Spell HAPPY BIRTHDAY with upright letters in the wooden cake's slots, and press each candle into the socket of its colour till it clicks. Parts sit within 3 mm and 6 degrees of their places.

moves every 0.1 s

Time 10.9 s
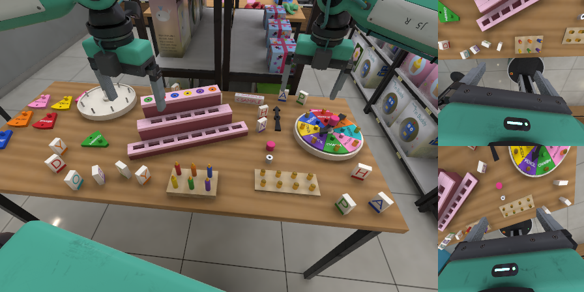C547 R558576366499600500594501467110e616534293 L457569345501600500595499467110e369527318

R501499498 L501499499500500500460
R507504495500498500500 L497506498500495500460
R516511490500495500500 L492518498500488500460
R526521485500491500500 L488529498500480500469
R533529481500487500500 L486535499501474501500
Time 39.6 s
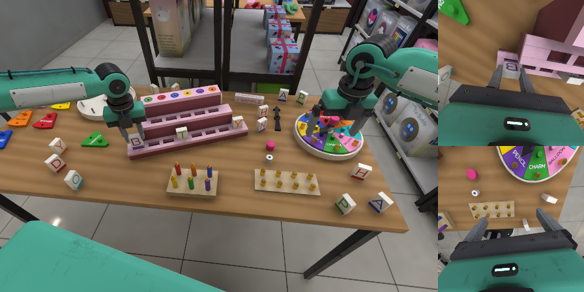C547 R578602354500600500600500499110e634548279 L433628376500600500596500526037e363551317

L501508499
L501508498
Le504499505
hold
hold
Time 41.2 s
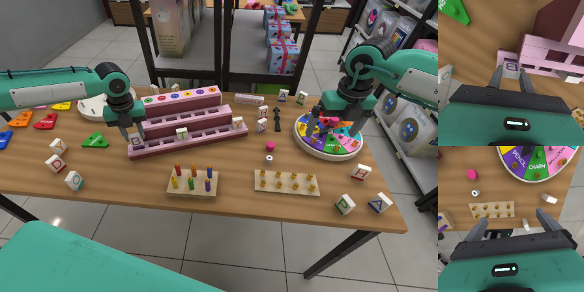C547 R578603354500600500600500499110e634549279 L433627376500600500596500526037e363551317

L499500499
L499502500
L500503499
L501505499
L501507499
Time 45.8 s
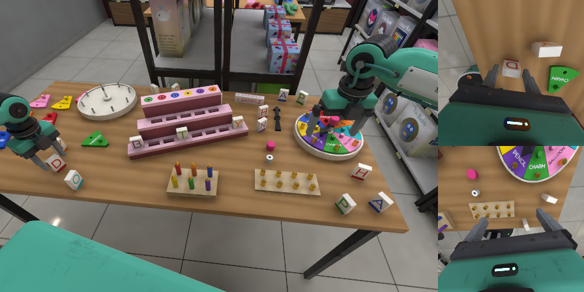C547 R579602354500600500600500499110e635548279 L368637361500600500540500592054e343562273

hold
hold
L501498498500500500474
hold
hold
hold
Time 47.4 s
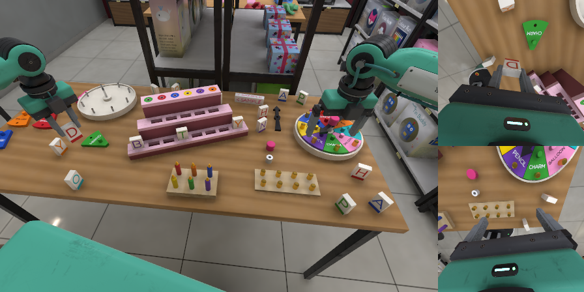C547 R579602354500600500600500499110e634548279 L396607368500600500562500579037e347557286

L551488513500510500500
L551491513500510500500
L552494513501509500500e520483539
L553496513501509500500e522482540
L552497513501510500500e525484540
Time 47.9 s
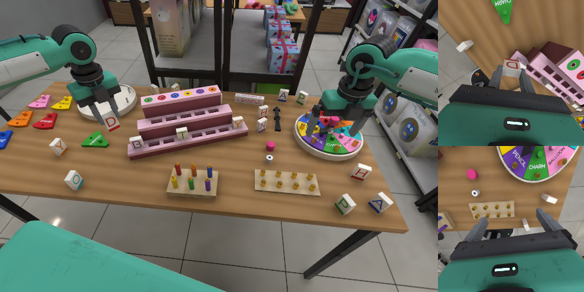C547 R578602354500600500600500499110e634549279 L424604374499600500575500566037e356550307

L552501513500510499500e529484540
L552502513500510499500e531486539
L552502513500510500500
L553504513500510500500
L552505513501509500500
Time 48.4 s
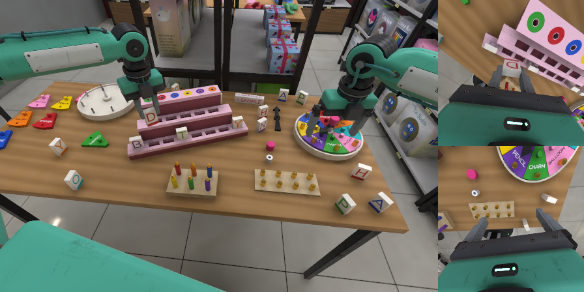C547 R578602354500600500600500499110e634548279 L452607381500600499586501551037e374543327

L551506513501509500500
L551508513501510500500e542496531
L551510513501510499500e544496529
L550511512500510500500
L549513512500510500500
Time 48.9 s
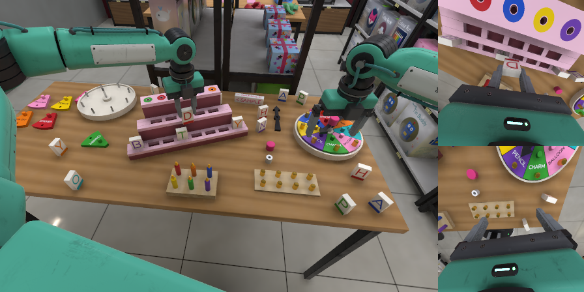C547 R578602354500600500600500499110e634548279 L480612388499600499594501534037e397541343

L548515512501509500500
L540517510501507499500
L529518507
L516517503
L506513501
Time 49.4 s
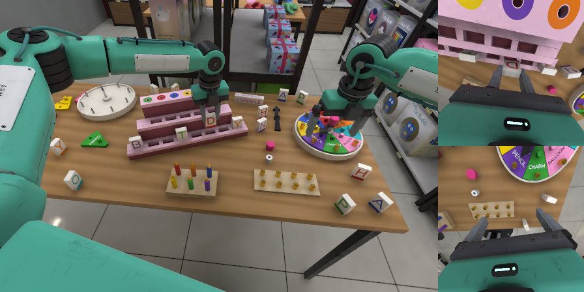C547 R578602354500600500600500499110e634548279 L496622392500600500596500527037e414547350

L500510500e506503502
L499506499
L499502499
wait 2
L500499499
hold
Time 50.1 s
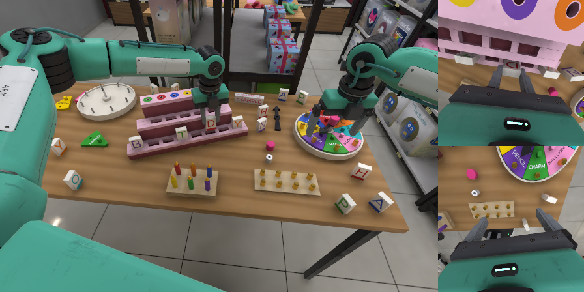C547 R578602354500600500600500499110e634548279 L496625392500600500596500527037e415547350

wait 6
L499499499
hold
hold
hold
L499500497500501500500
L499500496
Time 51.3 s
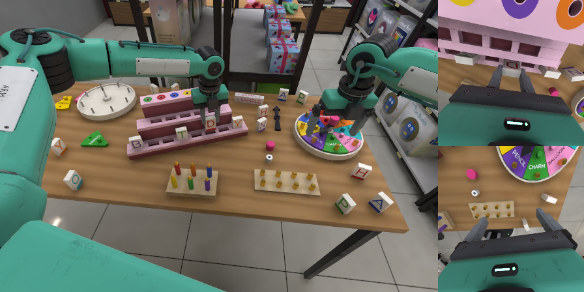C547 R578602354500600500600500499110e634548279 L496625391500600500597500526037e415547350

L499501497
L499502498
L499504498
L500505498
L500507499
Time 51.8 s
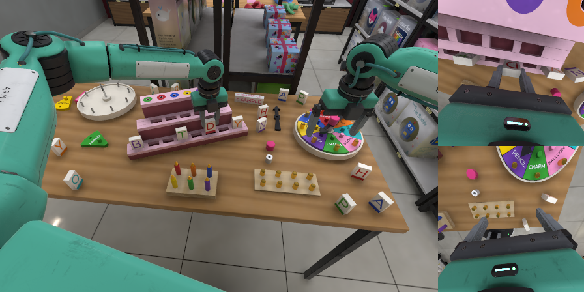C547 R578602354500600500600500499110e634548279 L495627391500600500597500526037e414548350

L500508499
L500508499
L500507499
hold
L500500499
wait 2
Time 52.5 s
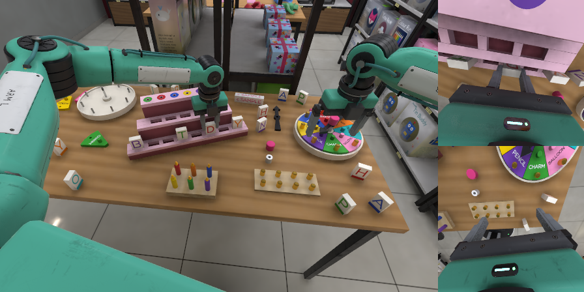C547 R578602354500600500600500499110e634548279 L495631391500600500597500526037e415550351

L500500499500500500510
L500500499500500500505
L500499499
hold
L500492499
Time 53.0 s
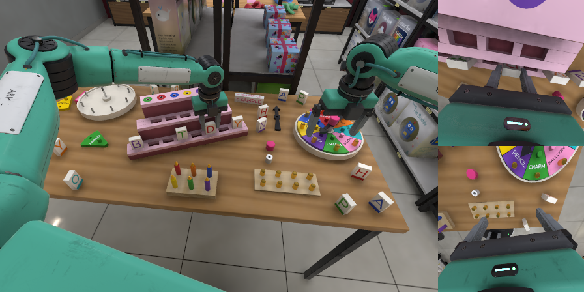C547 R578602354500600500600500499110e634548279 L495631391500600500597500526042e415550351

L500482499
L495476498
L486477497500498500500
L472480495500494500500e477489491
L458483493500490500500e466490486
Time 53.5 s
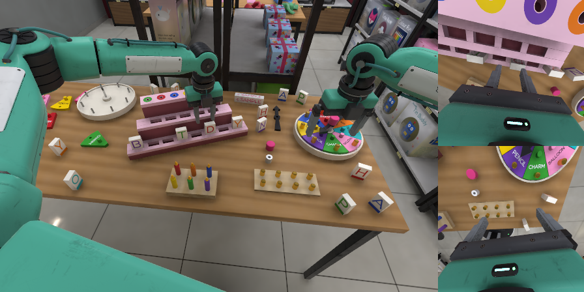C547 R578602354500600500600500499110e634548279 L489621390500600500595500530042e408545348

L450487492500487500500e460496482
L447491491500486500500e459499479
L446493491500487500500e460501477
L447493492500487500500e463501476
L447494492500486500500e464503474
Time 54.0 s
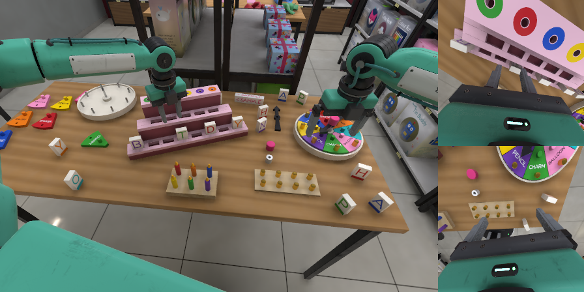C547 R578602354500600500600500499110e634548279 L461616387501600501585499552042e384544336

L446495491499486501500e466504473
L447496491499487501500e468505472
L448497492500487500500e470507471
L447498492500487500500e472507470
L447498491500487500500e475508470
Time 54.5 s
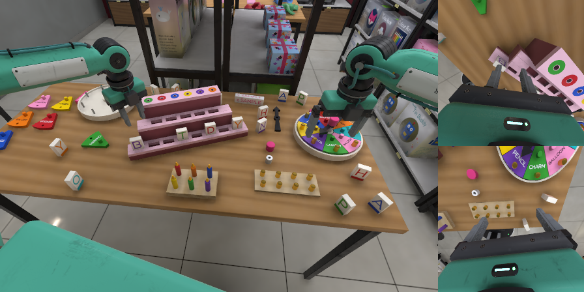C547 R578603354500600500600500499110e634549279 L432615384500600500569500572042e366548319

L447498491500487501500e478508471
L447499491500487501500e480508471
L448500492500487500500
L447502491500486500500
L447502491500486500500
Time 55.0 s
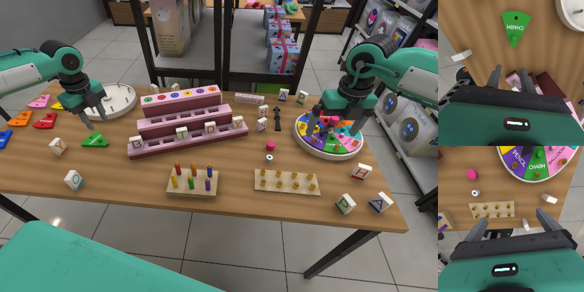C547 R578602354500600500600500499110e634548279 L402615381500600500549500587042e353553302

L448503491500487501500
L448505492500487501500
L448508492500487500500
L450511492500487500500
L454515492500489501500
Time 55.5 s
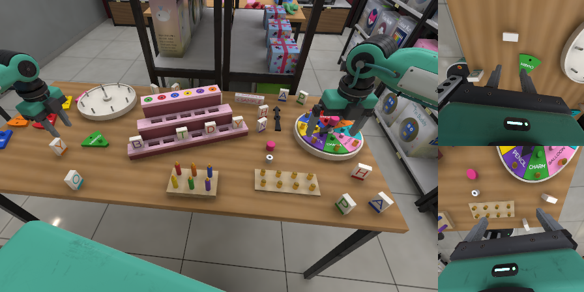C547 R579602354500600500600500499110e635548279 L374619378501600500526500597042e348557289

L465517494500492501500
L480516496
L491513498
L497508499
L500505499
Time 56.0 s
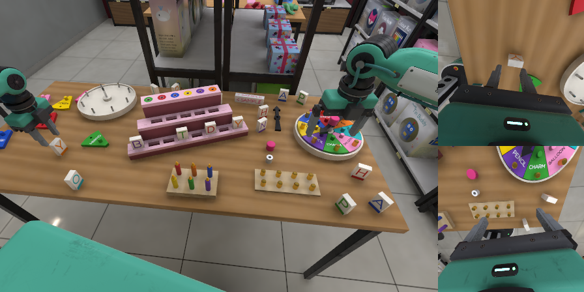C547 R579602354500600500600500499110e635548279 L363627377500600500519500598042e347557286

L501503498
hold
L501499499
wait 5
L501498499
hold
hold
hold
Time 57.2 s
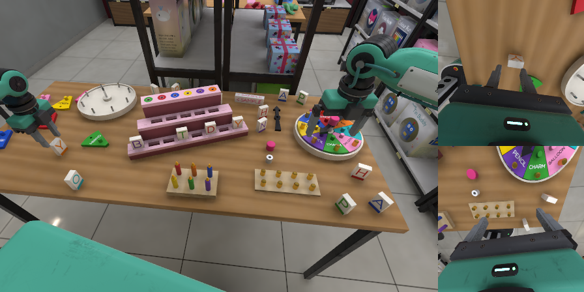C547 R579602354500600500600500499110e635548279 L363629377500600500519500598042e347557286

L499501504500499500512
L497505508
L498511506
L500514501
L500513499
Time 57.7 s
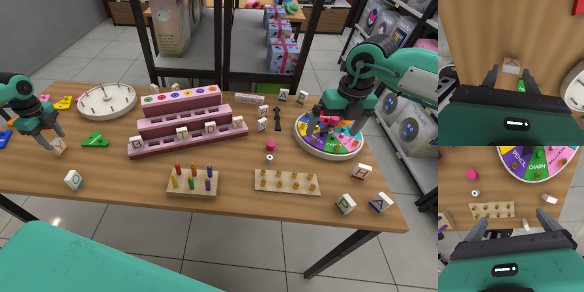C547 R579602354500600500600500499110e635548279 L362633380500600499518501598054e348557290

L500509498
L500504498
hold
hold
L501499499501500500474
hold
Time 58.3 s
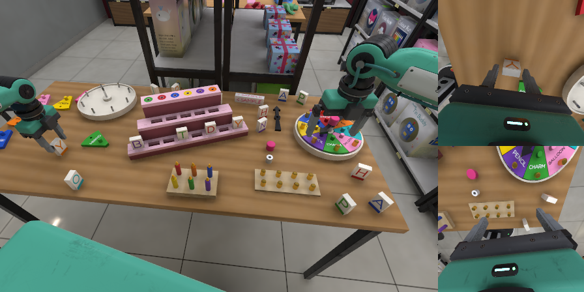C547 R579602354500600500600500499110e635548279 L362636380500600500518500598052e348557290

hold
L500498499
L500496499
L501486499
L504474499500501500500
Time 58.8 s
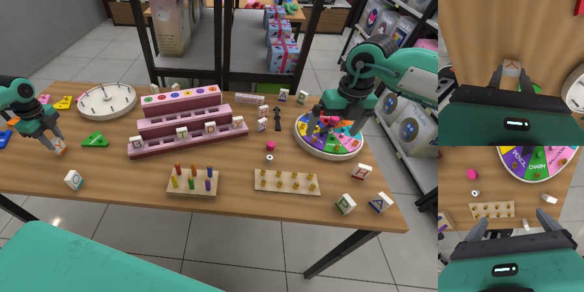C547 R579602354500600500600500499110e635548279 L362635380500600500518500598037e348557290

L513463501500505500500
L523457504500509500500
L533459506499511500500
L540464507499511500500
L544469509500511500500
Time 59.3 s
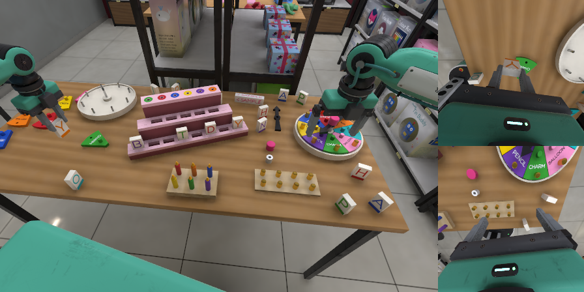C547 R579602354500600500600500499110e635548279 L375614382500600500533500594037e349556293

L546473509500512500500e511490523
L548476509500512500500
L549478509500511500500e515486527
L550481509500511500500e516487528
L550482510500511500500e518486529
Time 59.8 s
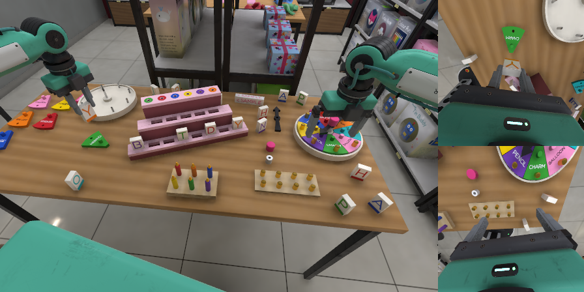C547 R579602354500600500600500499110e634549279 L401603387500600500553500585037e356550306

L550485510500512500500e521486531
L551486510500512499500e523485531
L551488509500511499500
L552488510501511500500
L552490510501512500500
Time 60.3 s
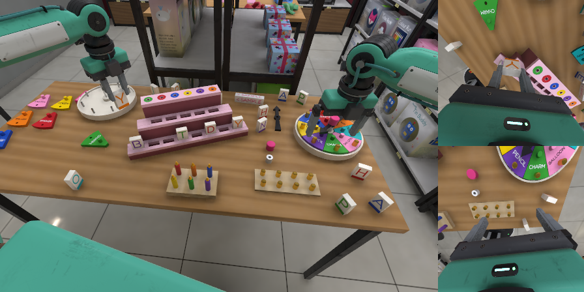C547 R578602354500600500600500499110e634548279 L429596392500600500570500572037e368542321

L552491510500512500500
L552493509500511500500e535488530
L552494509500511500500e537490529
L552495510501511500500e538492527
L552498510501511500500e540495526
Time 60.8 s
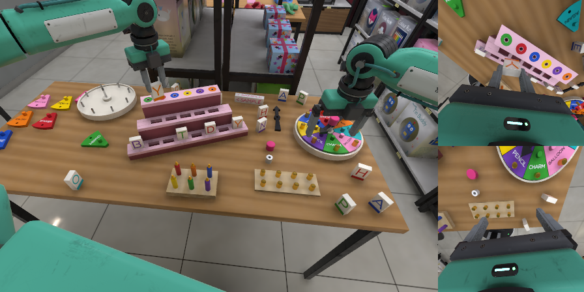C547 R578602354500600500600500499110e634548279 L457593397499600500584501555037e387537336

L552500510500512500500e543496525
L552502510500512499500e544497523
L552504510501511499500
L551508509501511500500
L548515508500511500500
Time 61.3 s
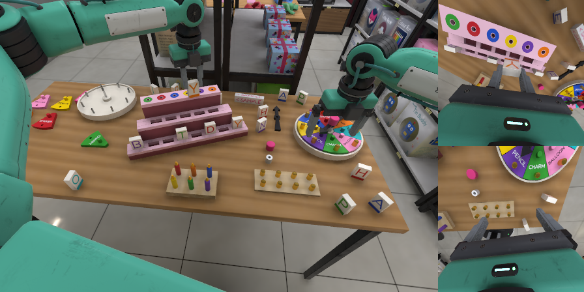C547 R578602354500600500600500499110e634548279 L483595402500600500593500537037e410536347

L542521508500510500500
L528523505501506500500
L515523502e518511506
L505519500e509508503
L500512499
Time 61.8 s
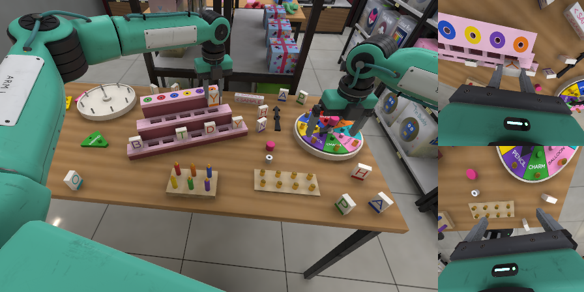C547 R578602354500600500600500499110e634548279 L499608405500600500596500526037e423542351

L499508499
L499505499
L500502499
hold
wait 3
L499499499
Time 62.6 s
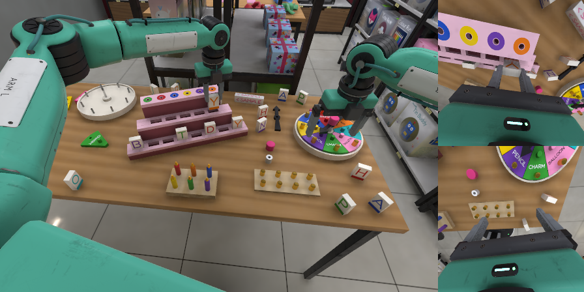C547 R578602354500600500600500499110e634548279 L499611405500600500596500526037e423543352

hold
hold
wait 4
L499500499500501500500
L499502499
L500504499
